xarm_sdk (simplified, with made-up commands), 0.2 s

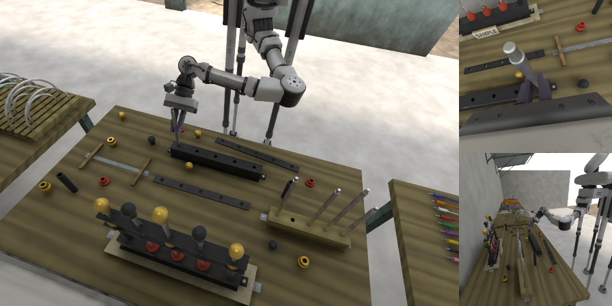R 746 -164 961, 70 0 -71, 1 -100 0, 12. Base. Camera 1247 164 1556, -61 -15 -78, -30 95 5
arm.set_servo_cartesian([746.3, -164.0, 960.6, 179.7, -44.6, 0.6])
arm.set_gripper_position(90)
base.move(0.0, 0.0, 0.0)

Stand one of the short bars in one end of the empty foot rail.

arm.set_servo_cartesian([745.4, -163.7, 958.6, 179.8, -44.7, 0.5])
arm.set_gripper_position(0)
base.move(0.0, 0.2, 0.0)
